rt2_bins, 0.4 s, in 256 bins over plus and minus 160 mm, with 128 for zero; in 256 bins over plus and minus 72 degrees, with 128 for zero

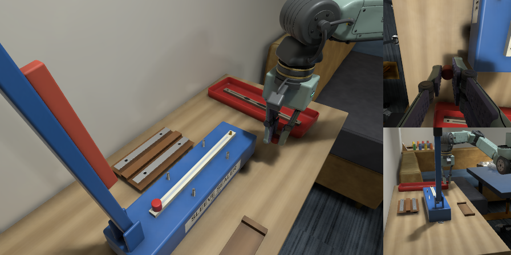R 586 0 93, 0 1 -100, 98 19 0, 15. Base. Camera 394 417 461, 58 -51 -63, -67 -74 -2

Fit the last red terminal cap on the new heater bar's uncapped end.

0 180 157 146 128 128 128 239 128 128 128
